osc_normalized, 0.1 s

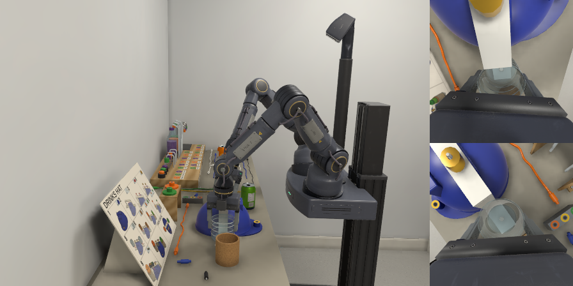R 464 63 77, 21 36 -91, 87 -50 0, 84. L 460 361 72, 0 0 -100, -98 18 0, 84. Base. Camera 439 1584 648, 4 -98 -22, -100 -5 2

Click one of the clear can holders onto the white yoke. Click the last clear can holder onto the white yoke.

[-0.006, -0.003, -0.025, 0.000, 0.000, 0.000, -0.34, -0.002, -0.002, -0.024, 0.000, 0.000, 0.000, -0.34, 0.000, 0.000, 0.000]
